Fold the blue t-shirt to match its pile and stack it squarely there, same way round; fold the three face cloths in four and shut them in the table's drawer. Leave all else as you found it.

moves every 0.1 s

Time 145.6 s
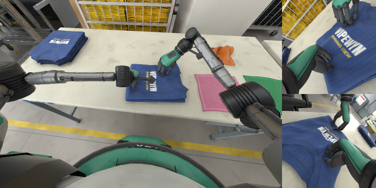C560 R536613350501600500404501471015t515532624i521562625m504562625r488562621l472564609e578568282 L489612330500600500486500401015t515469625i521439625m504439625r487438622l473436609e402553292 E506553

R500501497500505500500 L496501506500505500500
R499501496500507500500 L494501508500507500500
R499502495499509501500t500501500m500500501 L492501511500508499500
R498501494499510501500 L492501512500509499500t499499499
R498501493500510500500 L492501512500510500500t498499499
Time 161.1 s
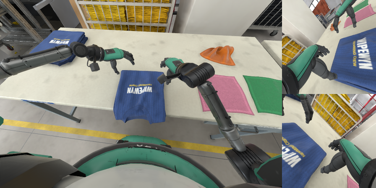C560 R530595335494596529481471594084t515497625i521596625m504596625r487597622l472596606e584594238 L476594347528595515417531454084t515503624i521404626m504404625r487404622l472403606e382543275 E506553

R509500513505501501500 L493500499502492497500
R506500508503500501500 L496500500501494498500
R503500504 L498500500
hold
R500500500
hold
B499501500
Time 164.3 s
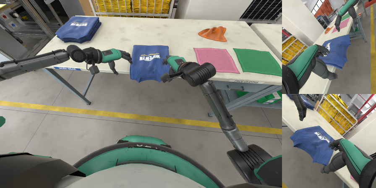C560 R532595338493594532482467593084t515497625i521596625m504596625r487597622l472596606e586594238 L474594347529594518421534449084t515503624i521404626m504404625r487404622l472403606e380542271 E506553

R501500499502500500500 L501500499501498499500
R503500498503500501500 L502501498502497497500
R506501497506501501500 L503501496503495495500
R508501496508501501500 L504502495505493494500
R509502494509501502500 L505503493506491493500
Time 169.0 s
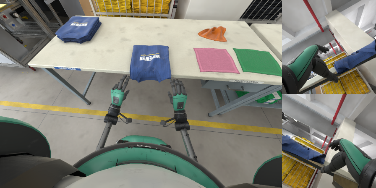C560 R541617326485517597497401517084t515497625i521596625m504596625r487596622l472596606e550599201 L477616334536517592493598484096t515512623i524395624m506394625r490460570l478462562e447599211 E506553

Rt500499500i501502500m500501500r500496500 Lr500500497
Rt500495499i502506500m501504500r500475495l501486504
Rt501492499i502508500m502508500r501451476l505457497 Lr500500499
Rt501492499i502504500m502509500r503451452l507443472
Ri501503499r503472454l505460453
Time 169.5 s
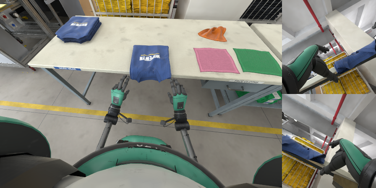C560 R541617326485517597498401517096t515490624i523604625m506603626r488548598l477552604e550599201 L477616334536517592493598484096t515512623i524395624m506394625r490460567l479461560e447599211 E506553

Rr502492469l502486459
Rr500499489l499502480
Rr500499496l500501495
Rr500500498l501500498
Rl501500498
Rr500500499
Rl500500498
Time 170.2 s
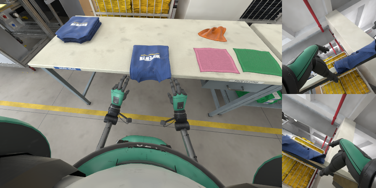C560 R541617326485517597498401517096t516488623i523602626m506606626r490540566l479539560e550599201 L477616334536517592493598484096t515512623i524395624m506394625r490460567l479461560e447599211 E506553

Rl500500499
Rl500500499
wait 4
L501501502501500499500
L503502504e497502507
L503502505502500499500e496503508
R500500500 L503502505502500499500e498503508
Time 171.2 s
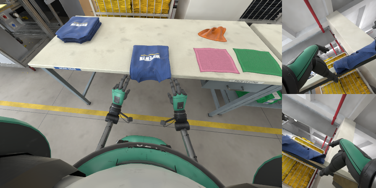C560 R541617326485517597497401517096t516488623i523602625m506606626r490540566l479539560e550599201 L478617335536515592495599486096t515512623i524395624m506394625r490460567l479461560e446599214 E506553

L503503505502500499500e500503508
L503501505502500499500e500502509
L503501505502500500500e500502509
L503502505502500500500e499502508
L503502505502500499500e499503508
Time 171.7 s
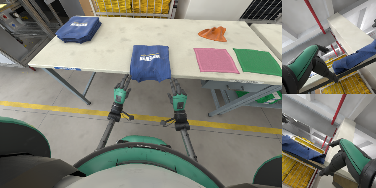C560 R541618326485517597497401517096t516488623i523602625m506606626r490540566l479539560e550599201 L480618338536511593496599490096t515512623i524395624m506394625r490460567l479461560e446601218 E506553

L503502505e499502508
L503501505501500499500e498502508
L503501505502500500500e498501508
L503501505502500500500e498502508
L503501505e499501508
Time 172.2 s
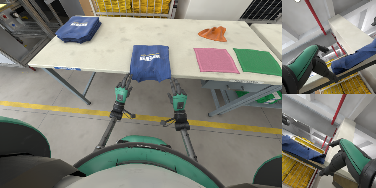C560 R541617326485517597497401517096t516488623i523602625m506606626r490540566l479539560e550599201 L481618340536508593497600492096t515512623i524395624m506394625r490460567l479461560e445602222 E506553

L502501505501500499500e498501507
L502500505e498501508
L502500506e498501508
L503501506e498501507
L503501505501500500500e498502508
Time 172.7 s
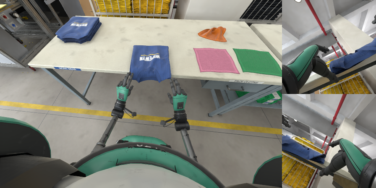C560 R541618326485517597497401517096t516488623i523603625m506606626r490540566l479539560e550599201 L483619343536507593498600493096t515512623i524395624m506394625r490460567l479461560e444602226 E506553

L502500505
L502500505
L502500505
L503500506e497501509
L502500506501500499500e495501510
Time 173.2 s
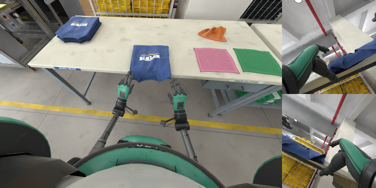C560 R541617326485517597498401517096t516488623i523603625m506606626r490540566l479539560e550599201 L484619346536506593498600495096t515512623i524395624m506394625r490460567l479461560e444603230 E506553

L502501505
L502500505
L503500505
L502500506e497500508
L502500506501500500500e495500509
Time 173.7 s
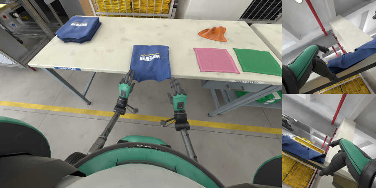C560 R541617326485517597498401517096t516488623i523603625m506606626r490540566l479539560e550599201 L485619349536505593499600495096t515512623i524395624m506394625r490460567l479461560e443603234 E506553

L501500506
L502500505
L502499506
L502500505e497499508
L502500506e496499509
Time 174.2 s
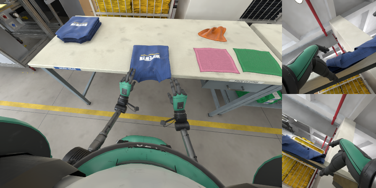C560 R541618326485517597498401517096t516488623i523603625m506606626r490540566l479539560e550600201 L486619352536504593499600496096t515512623i524395624m506394625r490460567l479461560e443603238 E506553

L502500506e498500508
L502501506
L501500506
L501499506
L501500504e497499507
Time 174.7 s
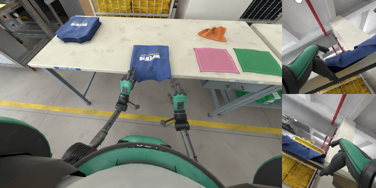C560 R541617326485517597498401517096t516488623i523603625m506606626r490540566l479539560e550599201 L487619355536504593499600496096t515512623i524395624m506394625r490460567l479461560e443603241 E506553

Le496499505
hold
hold
hold
L500499500
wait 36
L500499500501501500500t500496501i500504501m500504500
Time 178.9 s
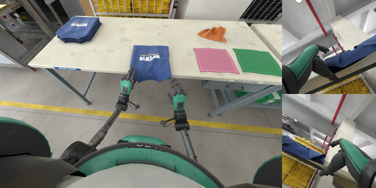C560 R541618326485517597498401517096t516488623i524604625m506606626r490540566l479539560e550599201 L487619355536504593499600496096t515512623i524395624m506394625r490460567l479461560e441603242 E506553

Lt500495501i500505501m500505500
L500498501i500505501m500505500
Lt500494501i500505500m500505500
L500498501t500494500i500505500m500505500
Lt500494500m500505500
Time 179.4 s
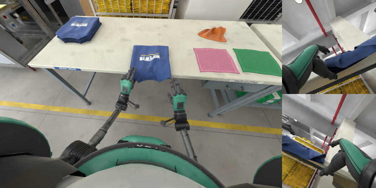C560 R541618326485517597498401517096t516488623i524604625m506606626r490540566l479539560e550599201 L487619356537503593499600497085t515503624i524404626m506402625r490460567l479461560e441603243 E506553

L500498501t500496500i500504500m500505500
L500498501t500495500i500504500m500505500
L500498500t500494500i500504500m500505500
L500498500i500504500m500505500
L500498500t500495500i500504500m500505500
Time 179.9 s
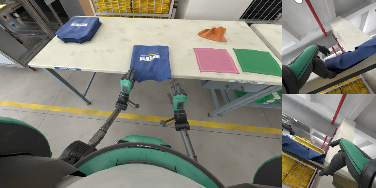C560 R541618326485517597498401517096t516488623i524604625m506606626r490540566l479539560e550599201 L487618356537503593499600497071t515496624i524410626m506410625r490460567l479461560e441603243 E506553

L500498500t500495500i500504500m500505500
L500498500t500495500i500504500m500505500
L500498500t500495500i500504500m500505500
L500498500t500495500i500504500m500505500
L500498500499500500500t500495500i500504500m500505500
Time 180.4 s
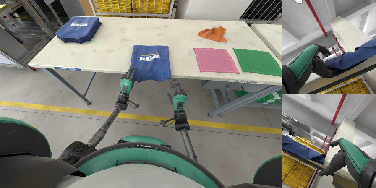C560 R541618326485517597498401517096t516488623i524604625m506606626r490540566l479539560e550599201 L487617356537503593499600497057t515488624i524416626m506418625r490460567l479461560e441603242 E506553

Lt500496500i500505500m500505500
Lt500496500i500505500m500505500
L500499500t500496500i500505500m500505500e494501500
Lt500496500i500505500m500505500e492500500
L500499500499500501500t500496500i500505500m500505500
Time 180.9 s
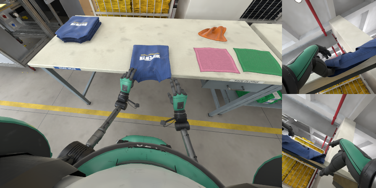C560 R541617326485517597498401517096t516488623i524604625m506606626r490540566l479539560e550599201 L487616356537504593499600496043t515483624i524424626m506425625r490460567l479461560e439603242 E506553

L500498500t500496500i500505500m500505500
Lt500496500i500506500m500505500
Lt500496500i500506500m500505500
L500499500499500500500t500496500i500506500m500505500
Lt500496500i500506500m500505500
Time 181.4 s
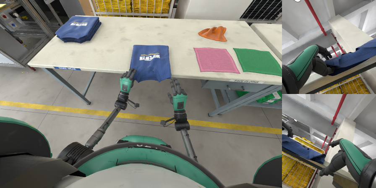C560 R541617326485517597497401517096t516488623i524604625m506606626r490540566l479539560e550599201 L487616356537506593498600494030t515477624i524432626m506433625r490460567l479461560e439603241 E506553

Lt500496500i500506500m500505500
Lt500495500i500506500m500505500
Lt500495500i500506500m500505500
L500499500t500495500i500506500m500505500
Lt500495500i500506500m500506500
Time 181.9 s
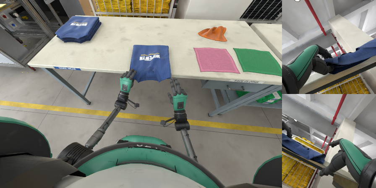C560 R541617326485517597497401517096t516488623i524604625m506606626r490540566l479539560e550599201 L487616356537506593498600494016t515471625i524441626m506440626r490460567l479461560e438603241 E506553

Lt500495500i500506500m500506500
Lt500494500i500507500m500506500
Lt500493499i500507499m500506499
Lt500493499i499508498m500507499
Lt500496499i499507498m500507499
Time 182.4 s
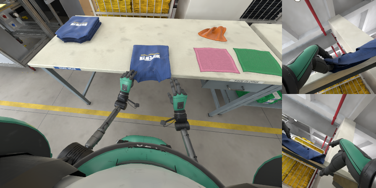C560 R541617326485517597498401517096t516488623i524604625m506606626r490540566l479539560e550599201 L487615356537506593498600494007t515469625i525448626m506446627r490460567l479461560e438603241 E506553

Li499505499m500507499
Lt501489497i498505498m500505497r500500499l500500499
Lt502476493i496511496m499510494r500500497l500500498
Lt504464486i495515493m498515490l500500497
Lt504462483i495517492m497517489r500500497
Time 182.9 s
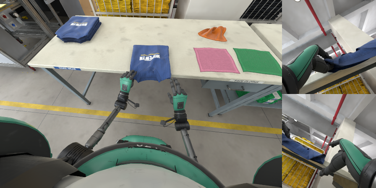C560 R541617326485517597498401517096t516488623i524604625m506606626r490540566l479539560e550599201 L487615356537506593498600494004t515467625i523449626m507448626r490460564l479461557e438603241 E506553

Lr500500497l501500497
Li496519491r500500497
Lm497518490r500500497l501499498
Lt504464484r500500497l500500498
Ll500500498
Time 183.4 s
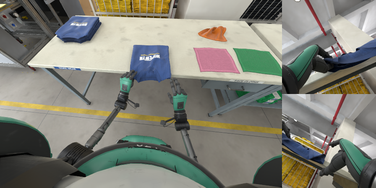C560 R541617326485517597498401517096t516488623i524604625m506606626r490540566l479539560e550599201 L487615356537506593498600494003t516466625i526449626m507447627r490460560l479460554e438603241 E506553

Lr500499497l500500498
Lm497519489l500499498
hold
Lr499499499l500499499
Ll500499499
Lr500499499
Lr500499499
hold
Lr500499499
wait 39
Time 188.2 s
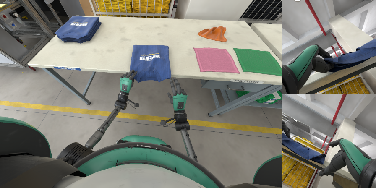C560 R541617326485517597498401517096t516488623i524604625m506606626r490540566l479539560e550599201 L487615356537506593498600494003t516466625i526449626m507447627r490457556l478459551e438603241 E506553

L499500499499500500500
L498500498
L497500497
L497499496499500501500
L496499494
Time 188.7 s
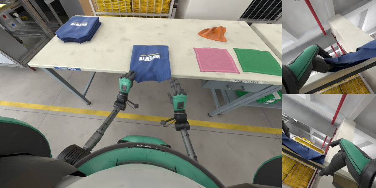C560 R541617326485517597498401517096t516488623i524604625m506606626r490540566l479539560e550599201 L486615354537508593497600493003t516466625i526449626m507447627r490457556l478459551e437603239 E506553

L495499493e490498494
L495498493499500500500e488498495
L495498494e488498495
L496499494499500501500e489499494
L496498494499500501500e490498494
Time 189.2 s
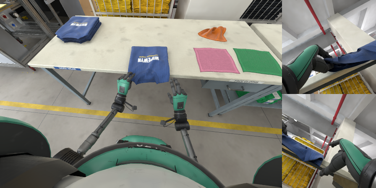C560 R541617326485517597498401517096t516488623i524604625m506606626r490540566l479539560e550599201 L483615351537510593496600491003t516467625i526449626m507448627r490457556l478459551e432602236 E506553

L496498494499500500500e492498494
L496498494499500500500
L497499496
L498499498
hold
hold
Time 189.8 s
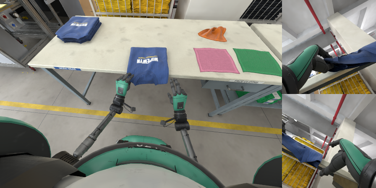C560 R541618326485517597498401517096t516488623i524604625m506606626r490540566l479539560e550599201 L482615349537511592496599490003t516467625i526449626m507448627r490457556l478459551e429602234 E506553

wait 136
R498501502501500500500
R496502505502500500500e503503508
R494503509503500500500e506504513
R493503512504500501500e508505518
R492504515505500501500e507505523
